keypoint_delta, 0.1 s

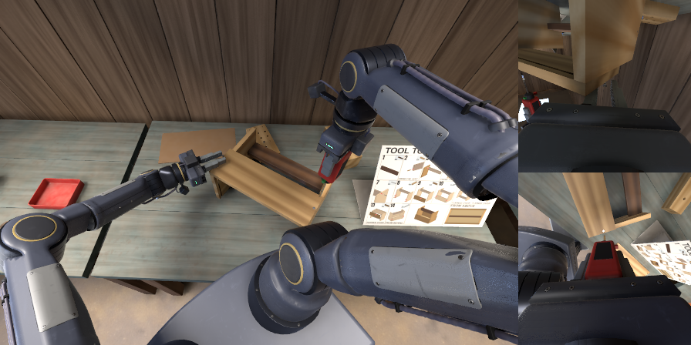R 164 436 317, 1 100 -1, 71 0 71, 42. L -128 643 492, 87 6 49, -49 1 87, 22. Base. Head -38 56. Camera 832, 0 83 56, 100 0 0

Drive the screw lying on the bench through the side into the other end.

R500499500507500507493500493 B500500500 E500500
